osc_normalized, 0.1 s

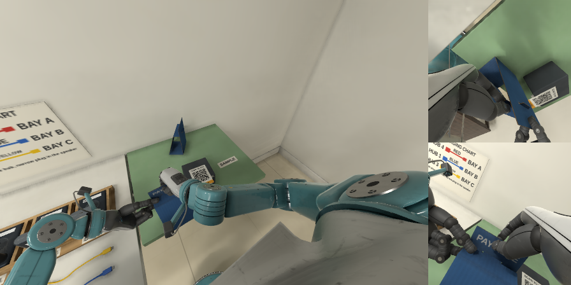R 415 -40 163, 37 29 -88, 92 1 39, 0, tips 17 52 121, 16 61 125, 7 45 63. L 405 2 133, 1 -100 0, 15 0 99, 0, tips 16 -41 124, 17 -51 125, 6 -45 62. Base. Camera 129 -45 592, 62 -40 -68, -54 -84 0

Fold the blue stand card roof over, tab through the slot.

[0.000, 0.000, 0.000, 0.000, 0.000, 0.000, 1.00, 0.000, 0.000, 0.000, 0.000, 0.000, 0.000, 0.000, 0.000, 0.000, 0.011, 0.001, 0.000, -0.012, -0.015, 0.012, 0.99, 0.000, 0.000, 0.000, 0.000, 0.000, 0.000, 0.000, 0.000, 0.000, 0.000, 0.000, 0.000]
